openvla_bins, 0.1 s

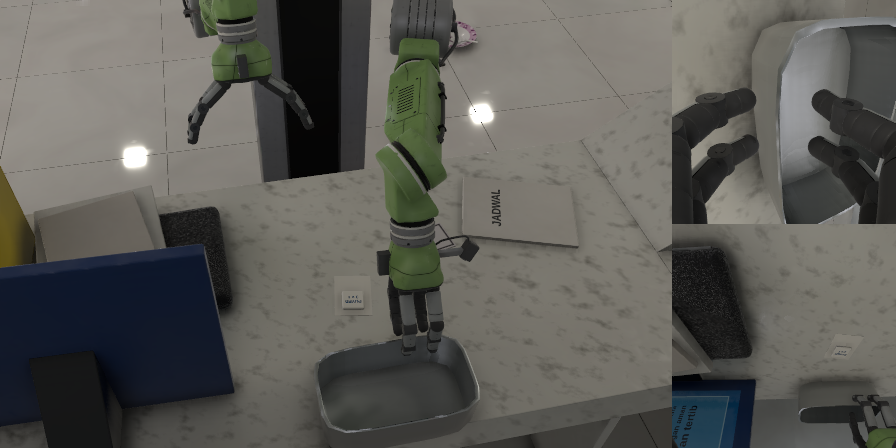R -138 -149 1104, 7 88 46, 98 -15 13, 126, tips 18 -93 133, 18 93 134, -18 93 134, -18 -93 134. L 112 157 964, 7 92 38, 13 37 -92, 36, tips 18 26 147, 18 -26 146, -18 -26 146, -18 26 146. Camera 1663, 0 -68 -73

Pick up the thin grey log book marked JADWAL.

128 128 128 128 128 128 255 128 128 128 128 128 128 128 128 128 128 128 128 128 134 133 128 128 128 57 128 126 128 128 129 128 128 129 128 128 127 128
